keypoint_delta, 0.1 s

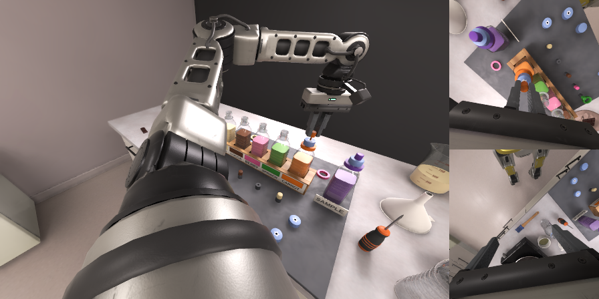R 308 83 -72, 0 100 0, -28 0 96, 110. L 266 237 405, 0 100 0, -100 0 7, 15. Base. Head 74 37. Camera 463, 0 60 80, 100 0 0

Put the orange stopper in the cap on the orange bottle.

R500500500 L499513500515500499485500501 B500500500 E499500
